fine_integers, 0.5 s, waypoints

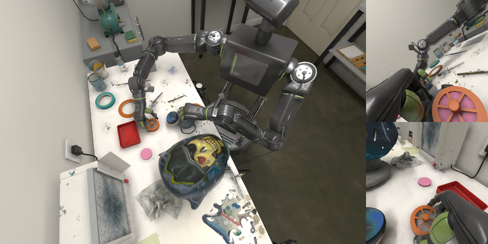R 542 -289 18, -7 49 -87, 99 14 0, 47, tips 16 5 125, 15 89 125, 6 45 63, -10 43 56, -22 41 51. L 427 -162 71, 16 -50 -85, -26 81 -53, 0, tips 21 -44 80, 18 -45 124, 6 -43 74, -10 -41 66, -22 -39 59. Base. Camera 757 102 786, -36 -30 -88, -56 83 -5
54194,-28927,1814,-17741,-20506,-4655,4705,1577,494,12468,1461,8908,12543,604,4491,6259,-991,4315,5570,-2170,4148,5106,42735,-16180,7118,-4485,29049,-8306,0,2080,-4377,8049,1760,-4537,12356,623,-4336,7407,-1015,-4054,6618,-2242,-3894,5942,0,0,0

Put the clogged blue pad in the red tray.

54243,-28869,1768,-17734,-20487,-4627,6064,1481,-514,12468,1461,9908,12549,603,4269,7100,-984,4142,6132,-2120,3948,5507,42893,-16077,5834,-4543,29215,-7838,0,2080,-4461,8067,1914,-3648,11971,640,-4338,7451,-1017,-4055,6609,-2240,-3895,5934,5,2,5
